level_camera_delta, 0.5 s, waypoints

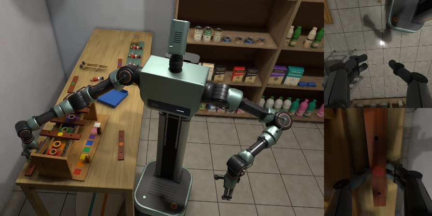R -671 1243 898, 0 100 0, -100 0 3, 32, tips 0 -25 146, 12 25 147, -12 24 147. L 393 1184 677, 0 100 0, 16 0 99, 48, tips 0 33 145, 12 -32 146, -12 -31 147. Base. Camera 1260, 4 67 74, 100 -5 0

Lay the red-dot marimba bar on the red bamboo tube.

R499483497499499499484t500515494i500489497m500489497 L500500500500500500501t500500500i500500500m500500500 B500500500
